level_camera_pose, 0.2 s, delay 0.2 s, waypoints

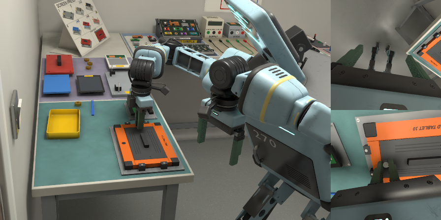R -40 673 1241, 0 100 0, 39 0 -92, 14. L 172 521 859, 0 100 0, -60 0 80, 110. Base. Camera 713, 3 44 90, 100 -8 0
R490668560500600500539500408014 L543630465500600500440500580110 B500500500

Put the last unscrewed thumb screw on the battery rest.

R490667560500600500586500449000 B499500500
